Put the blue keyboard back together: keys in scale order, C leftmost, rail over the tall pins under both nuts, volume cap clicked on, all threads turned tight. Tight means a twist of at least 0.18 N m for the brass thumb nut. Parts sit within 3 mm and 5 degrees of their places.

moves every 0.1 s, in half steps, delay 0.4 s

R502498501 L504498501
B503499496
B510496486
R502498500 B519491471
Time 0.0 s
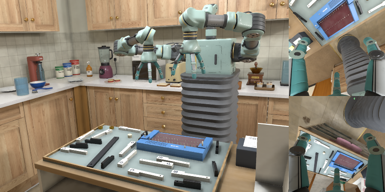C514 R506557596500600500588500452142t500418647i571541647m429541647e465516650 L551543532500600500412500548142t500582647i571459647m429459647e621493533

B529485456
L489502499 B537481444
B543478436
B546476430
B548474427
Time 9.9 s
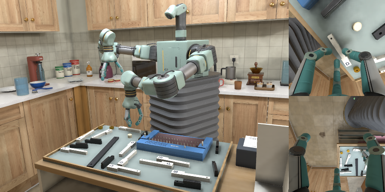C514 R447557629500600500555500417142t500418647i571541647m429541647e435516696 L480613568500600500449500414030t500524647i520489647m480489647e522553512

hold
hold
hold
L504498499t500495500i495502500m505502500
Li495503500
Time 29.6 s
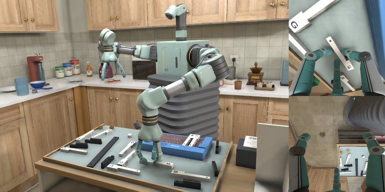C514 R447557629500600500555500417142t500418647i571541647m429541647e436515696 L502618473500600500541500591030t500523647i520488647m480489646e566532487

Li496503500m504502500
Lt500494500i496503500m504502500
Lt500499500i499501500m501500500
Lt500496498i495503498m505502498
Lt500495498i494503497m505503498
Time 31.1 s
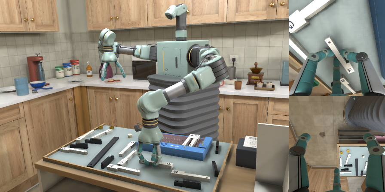C514 R447557629500600500555500417142t500418647i571541647m429541647e436515696 L502620473500600500541500591017t500517646i513491646m486491646e566533487

Li499504499m501504499
L500490502
L500476502
L506452509500492498500
L522420521500474500500
L541408541500448500500
L568418565502420500500
L587444583502400500500
L595470591504390499500
L594486594504386499500
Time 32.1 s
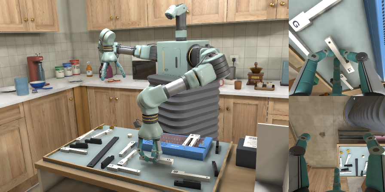C514 R447557629500600500555500417142t500418647i571541647m429541647e436515696 L503614474500600500537500593017t500517647i514492646m486491646e568530487

L593496592503384497500e582510506
L594500596503384497500e582510508
L602504600503386497500
L596512595503400497500
L579526577503426497500
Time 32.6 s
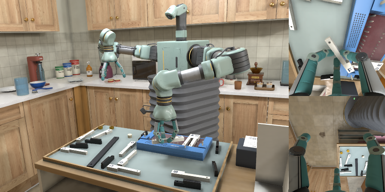C514 R447557629500600500555500417142t500418647i571541647m429541647e436515696 L518603489499600501472499596017t500517647i514492646m486491646e587526486

L553532553504454499500
L528524528502476500500
hold
hold
Li500503500m501504499
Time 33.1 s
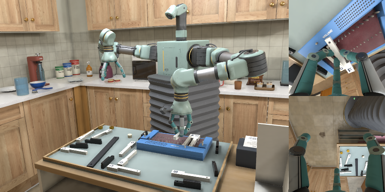C514 R447557629500600500555500417142t500418647i571541647m429541647e436515696 L538605508500600503415498552017t500517647i514492646m486491646e604529489

hold
Lt500496498i497503498m503502498
L500498502502500500500
L500500502504498501500
L500504502
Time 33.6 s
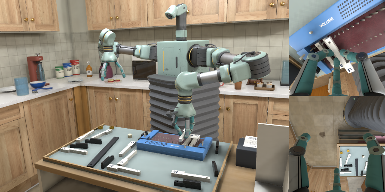C514 R447557629500600500555500417142t500418647i571541647m429541647e436515696 L541608511499600503410498543017t500517647i514491646m486492646e606531489

L502508501
L500512502i498502499m501503499
L500514502497500503500
L500512502
L502510501495502503500i498503499m502502499
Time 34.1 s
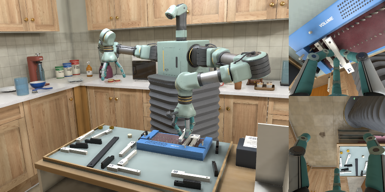C514 R447557629500600500555500417142t500418647i571541647m429541647e436515696 L541608511499600505409497542016t500518646i513492645m487491645e607531489

Lt500497499i499502500m501501500
L503502503498502500500t500501500i503500501m497499501
Lt500504500i505498501m495498501
Lt500504500i506498501m495498501
L502498501t500503500
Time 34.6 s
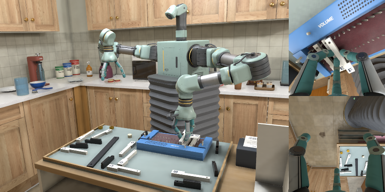C514 R447557629500600500555500417142t500418647i571541647m429541647e436515696 L541611511498600504410497542016t500518646i513491645m487492645e606532489

Lt500501500
hold
hold
hold
L484480494500492500500i502499500
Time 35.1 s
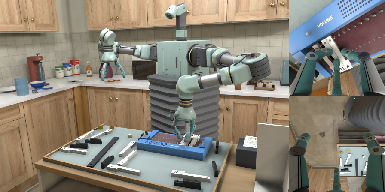C514 R447557629500600500555500417142t500418647i571541647m429541647e436515696 L541612512498600503410497543026t500522647i518490647m482489646e606532489

L462466489500480500500
L435462479500450500500i501499500
L417472475500420500500
L413484475500398502500i499500500
L418492477500388502500e429508489
L427496479500386502500e430510493
L433496480502386500500e433508494
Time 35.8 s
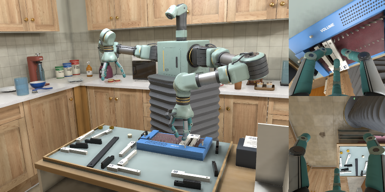C514 R447557629500600500555500417142t500418647i571541647m429541647e436515696 L536608510498600503406497534028t500522647i520489647m482489646e603531488

L435496481502386500500
L437496481502386500500
L438498483502386500500
L440498482500386500500
L440498482500386500500
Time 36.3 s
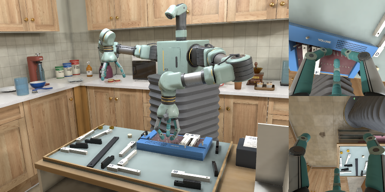C514 R447557629500600500555500417142t500418647i571541647m429541647e436515696 L519607504496600501408497460027t500522647i519489647m482489646e589533486

L440498482502386500500
L438498483502386500500
L437498481502384500500
L433498480502384500500
L429498479502386500500
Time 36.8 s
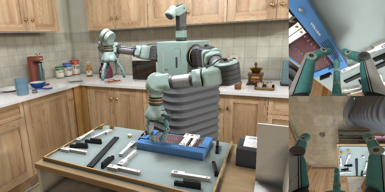C514 R447557629500600500555500417142t500418647i571541647m429541647e436515696 L507607500497600499466498406027t500522647i519489647m482489646e577537486

L422502476501386498500
L420508477503390497500
L429522479501406498500
L444532483502430500500
L467528490500458500500
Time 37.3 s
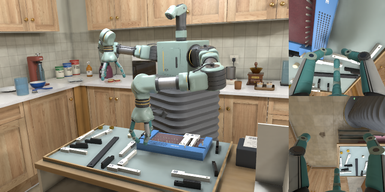C514 R447557629500600500555500417142t500418647i571541647m429541647e436515696 L493607496498600499545500411027t500522647i519489647m482489646e564541488

hold
hold
hold
hold
hold
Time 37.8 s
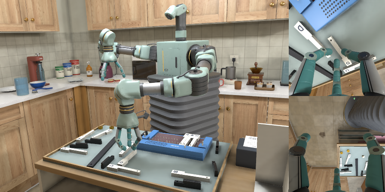C514 R446557629500600500555500417142t500418647i571541647m429541647e436515696 L479611491501600500588499453027t500522647i519489647m482489646e550547493

L502510500
L501522498
L501532498
L502532500
L502528501
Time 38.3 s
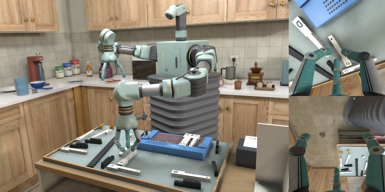C514 R447557629500600500555500417142t500418647i571541647m429541647e436515696 L478612491500600500590500455027t500522647i519489647m482489646e549547494

L502520501
L502512501
hold
hold
Lt500496500i497502500m503502500
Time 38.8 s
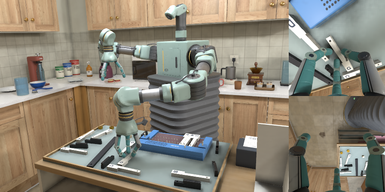C514 R447557629500600500555500417142t500418647i571541647m429541647e436515696 L478618491500600500589500455027t500522647i519489647m482489646e548550495

Lt500495500i496503500
Lt500495500i496503500m504503500
Lt500499499i498501499m502501499
Lt500496498i494503497m505503497
hold
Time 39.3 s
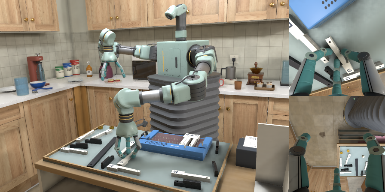C514 R447557629500600500555500417142t500418647i571541647m429541647e436515696 L478620491500600500589500455025t500520647i518489647m483490646e548551495

Lm504503498
Li498502499
Lm502502500
Lt500496499i499503500
hold
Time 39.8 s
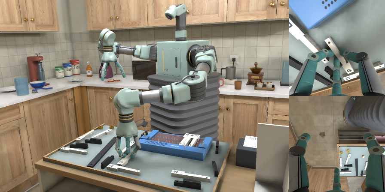C514 R447557629500600500555500417142t500418647i571541647m429541647e436515696 L478620491500600500589500455015t500517646i513492645m487492645e548551495

hold
hold
hold
Lt500496498m501503499
hold
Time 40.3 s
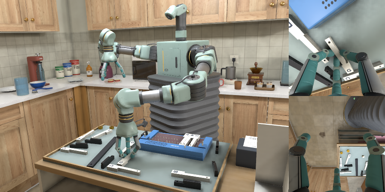C514 R447557629500600500555500417142t500418647i571541647m429541647e436515696 L478620491500600500589500455015t500517646i513492646m487492645e548551495

hold
hold
L502482501
L502460501500504502500
L509424504500526502500
L521400509500552500500
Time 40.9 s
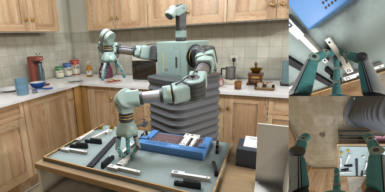C514 R447557629500600500555500417142t500418647i571541647m429541647e436515696 L478620491500600500589500455015t500517646i513492646m487492645e548551495

L541400516500582500500
L562418526502602500500
L576448532502614500500
L581468533502620500500
L581484533502622500500
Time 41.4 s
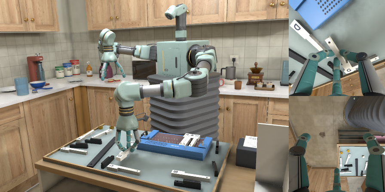C514 R447557629500600500555500417142t500418647i571541647m429541647e436515696 L479610491500600500584500445015t500517646i513492646m487492645e550546493

L578492532502622500500
L576496532502622500500t500495498i500503499m501504499
L574498531502622501500
L574498531502622501500
L574498531502622501500e554476495
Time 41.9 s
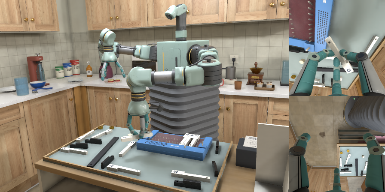C514 R447557629500600500555500417142t500418647i571541647m429541647e436515696 L493599497500600500521501402015t500517646i513492646m487492645e563536488

L574496531502622501500
L576498532502622501500
L579498534502620501500
L583502535502620501500
L590508537503620503500
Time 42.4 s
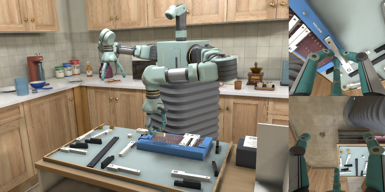C514 R447557629500600500555500417142t500418647i571541647m429541647e436515696 L508599503500600502440501420015t500517646i513492646m487492646e576532486

L592520539503618503500
L578538532503600503500
L555552523502576501500
L530544513500544500500
hold
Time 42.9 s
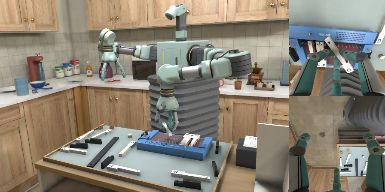C514 R447557629500600500555500417142t500418647i571541647m429541647e436516696 L524600510501600503400501494015t500517646i513492646m487492646e590529486

L503508503500506500500
hold
hold
hold
L502498501502498501500
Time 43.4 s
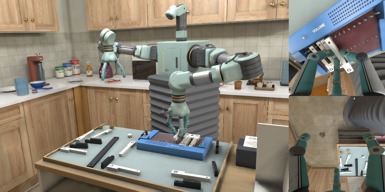C514 R447557629500600500555500417142t500418647i571541647m429541647e436516696 L535608514501600503410499543015t500517646i513492646m487492646e598531487

L500500502504498501500
L500504502
L500508502
L501512504
L501516504498500500500
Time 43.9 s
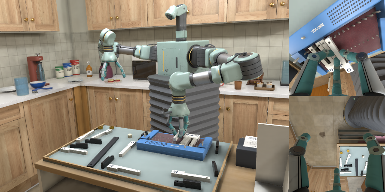C514 R447557629500600500555500417142t500418647i571541647m429541647e436516696 L535608514501600504410499543015t500517646i513492646m487492646e598531487

L503516503497502503500
L502512501t500497499i500502500m500503500
Lt500499500i500501500m500501500
L502502501498502500500t500501500i501500500m499500500
Lt500502500i502499500m498499500
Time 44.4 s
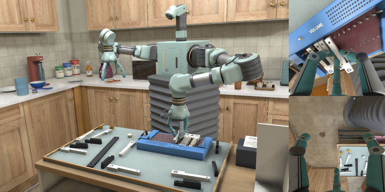C514 R447557629500600500555500417142t500418647i571541647m429541647e436516696 L535610514501600505410498543015t500517646i513492646m487492646e598532487

hold
Li502499500m498499500
hold
Lt500501500i502499500m498499500
hold
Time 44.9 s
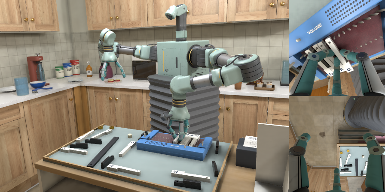C514 R447557629500600500555500417142t500418647i571541647m429541647e436516696 L535612514499600504410498544017t500519647i513492646m486492646e598533487

L502496501i502499501
Lm499499501
Lm499499501
Li501500500
hold
hold
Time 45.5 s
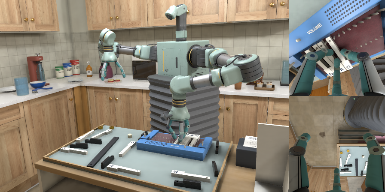C514 R447557629500600500555500417142t500418647i571541647m429541647e436516696 L535612514500600504410498544023t500520647i517490646m483490646e598533487

L503470489500496500500t500503500i503499500m497499500
L505446470500490500500e517470502
L506438426500466500500m498499500e533470508
L507450389500438498500i501499500
L510470361500410498500
L510484351500394498500
L510492353500386498500
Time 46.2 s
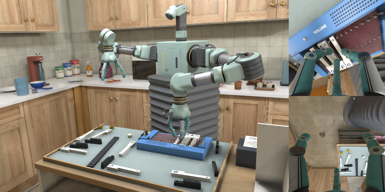C514 R447557629500600500555500417142t500418647i571541647m429541647e436516696 L535608512500600504409498542029t500523647i520489646m480489647e600532488

L509496357497384497500
L510498361497384497500
L510498361497384497500
L511508357495388497500
L509520357495396497500
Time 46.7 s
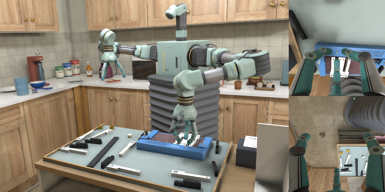C514 R447557629500600500555500417142t500418647i571541647m429541647e436515696 L537603483499600504403500477030t500523647i520488646m480489647e606529489

L507540387495420497500e442516490
L504554427498446499500e451520494
L504544466
L503524489
L500504500498498500500
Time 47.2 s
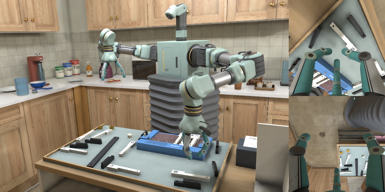C514 R447557629500600500555500417142t500418647i571541647m429541647e436515696 L539605454500600501448501414030t500523647i520488646m480489647e601531488

L501498504
L501498504498500500500
hold
hold
L500496502
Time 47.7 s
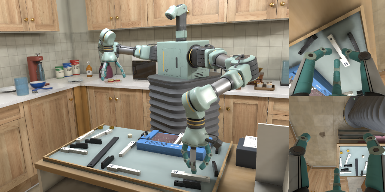C514 R447557629500600500555500417142t500418647i571541647m429541647e436516696 L539612447500600501464501407030t500523647i520488646m480489647e595533487

hold
hold
L501494504
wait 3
L499508504
L499520504
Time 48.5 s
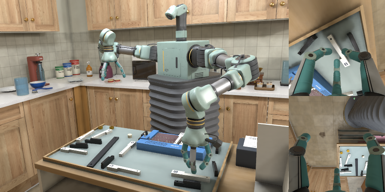C514 R447557629500600500555500417142t500418647i571541647m429541647e436516696 L539612447500600500464500407030t500523647i520488646m480489647e595533487

L499530504500498500500
L501532504
L500526502
L500522502
hold
hold
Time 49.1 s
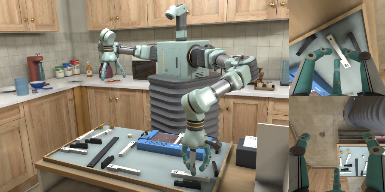C514 R447557629500600500555500417142t500418647i571541647m429541647e436516696 L539615447500600500464500407030t500523647i520488646m480489647e594535487

hold
Lt500496500i497502500m504502500
Lt500495500i496502500m505503500
Lt500495500i496502500
Lt500499500i499500500m502501499
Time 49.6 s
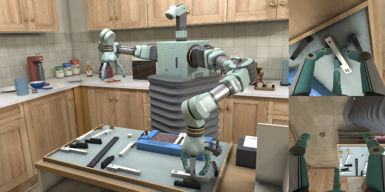C514 R447557629500600500555500417142t500418647i571541647m429541647e436516696 L539619447500600500465500407030t500523647i520488646m480489647e593537487

Lt500496498i495503498m505503497
Lt500496498m506504497
Li495503498
Lt500496499
Li498502499m502503499
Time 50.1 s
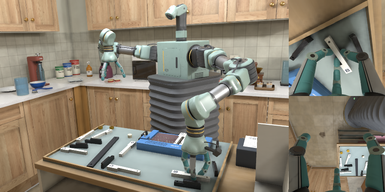C514 R447557629500600500555500417142t500418647i571541647m429541647e436516696 L539619447500600500465500407021t500519647i517490647m484491647e593537487

Li499502499
hold
hold
hold
hold
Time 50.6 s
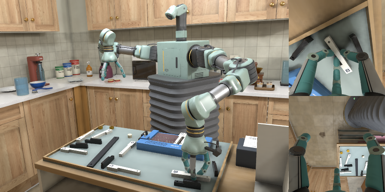C514 R447557629500600500555500417142t500418647i571541647m429541647e436516696 L539619447500600500465500407016t500518646i514491645m487492645e593537487

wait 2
Lt500495498i500503499
L501490504
L501478504
L498456515500508500500
L493434539500522500500t500496498i497502499m503503498
L486424574500544500500
L478438611500568500500
L473458637502588501500
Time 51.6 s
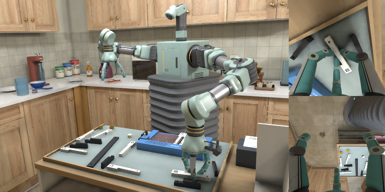C514 R447557629500600500555500417142t500418647i571541647m429541647e436516696 L539618447500600500465500406017t500518646i514492645m487492646e594536487

L471478648502600501500
L469488648504608501500
L470492644503610503500
L470494644503612503500e474492494
L471494646503610503500e463490493
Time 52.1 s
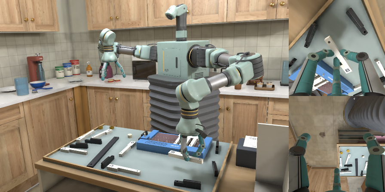C514 R447557629500600500555500417142t500418647i571541647m429541647e436516696 L536607462500600500436500423016t500518646i513491645m488492645e600531488

L470494650503606503500e448490490
L469496654503598503500
L472502643503582503500
L478512617503558503500
L485516580503536503500
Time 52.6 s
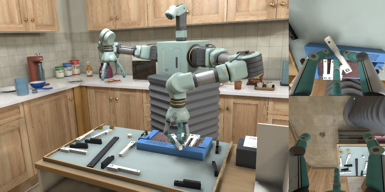C514 R447557629500600500555500417142t500418647i571541647m429541647e436515696 L529606492499600502401499490016t500518646i513491645m488492645e598530487

L492512543i499503499m502503499
hold
L501500506
hold
hold
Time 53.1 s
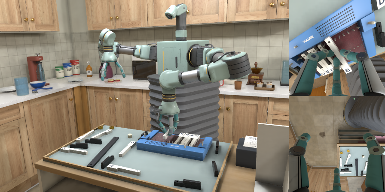C514 R447557629500600500555500417142t500418647i571541647m429541647e436515696 L523607518499600504410497543016t500518646i513491645m488492645e586530486

hold
hold
L502498500
hold
L502500500
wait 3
L502498501503498497500
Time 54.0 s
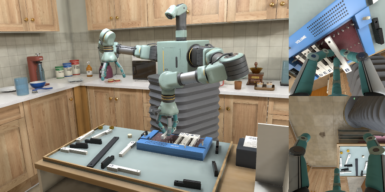C514 R447557629500600500555500417142t500418647i571541647m429541647e436515696 L523608520498600505411496545016t500518646i513492645m488492645e585531486

L502498501505496497500
L502502500
L502506500
L502512501
L502514501
L502514501
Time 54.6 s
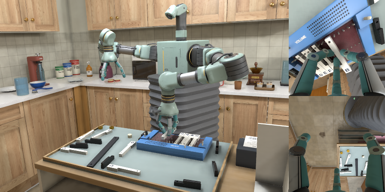C514 R447557629500600500555500417142t500418647i571541647m429541647e436515696 L523608520499600506411496545016t500518646i513492645m488492645e584531486

L500514500
L500516502
L502518501499500502500
L503518503497500503500
L502512501t500497499i499501499m502502499
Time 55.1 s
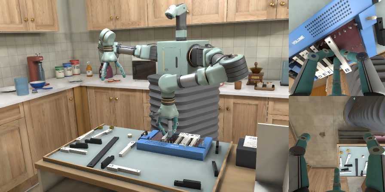C514 R447557629500600500555500417142t500418647i571541647m429541647e436515696 L523611520500600507410496544016t500518646i513492645m488492645e584533486

L500506502t500499500i499500500m501501500
L502502501498500500500t500501500i501500500m499500500
Lt500502500i502499500m498499500
Lt500503500i503499500m498499500
Lm498499500
